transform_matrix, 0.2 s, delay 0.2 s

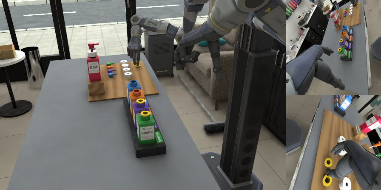R 329 -456 49, 0 0 -100, 42 91 0, 50, tips 15 14 124, 23 80 126, 7 80 125, -10 40 66, -22 39 60. L 381 446 351, 0 0 -100, -48 87 0, 96, tips 15 12 123, 23 -106 124, 6 -106 125, -10 -40 66, -21 -39 60. Base. Camera 683 1043 627, -22 -86 -46, -96 26 -3
right matrix: -0.908 0.419 0.004 0.329 0.419 0.908 0.002 -0.456 -0.003 0.004 -1.000 0.049; gripper: 0.050; thumb: 0.015 0.014 0.124; index: 0.023 0.080 0.126; middle: 0.007 0.080 0.125; ring: -0.010 0.040 0.066; little: -0.022 0.039 0.060
left matrix: -0.875 -0.484 -0.002 0.381 -0.484 0.875 -0.002 0.446 0.003 0.000 -1.000 0.351; gripper: 0.096; thumb: 0.015 0.012 0.123; index: 0.023 -0.106 0.124; middle: 0.006 -0.106 0.125; ring: -0.010 -0.040 0.066; little: -0.021 -0.039 0.060
base: 0.000 0.000 0.000

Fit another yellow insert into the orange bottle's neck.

right matrix: -0.908 0.419 0.004 0.329 0.419 0.908 0.002 -0.456 -0.003 0.004 -1.000 0.027; gripper: 0.023; thumb: 0.015 0.030 0.124; index: 0.023 0.066 0.126; middle: 0.007 0.068 0.125
left matrix: -0.875 -0.484 -0.003 0.381 -0.484 0.875 -0.002 0.446 0.003 0.000 -1.000 0.351; middle: 0.005 -0.106 0.125; little: -0.021 -0.039 0.061
